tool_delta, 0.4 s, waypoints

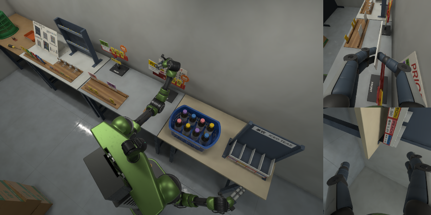R 518 1334 89, 83 39 40, 16 -85 50, 126, tips 0 -75 146, 12 74 147, -12 74 147. L -47 1059 1063, -74 57 35, 47 6 88, 0, tips 0 7 144, 12 -7 146, -12 -7 146. Base. Camera 1442, -1 86 52, 100 1 0

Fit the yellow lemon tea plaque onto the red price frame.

R500500500500500500500i500500500m500500500 L472517473499500500500t500483491i500517491m500515493 B500500500
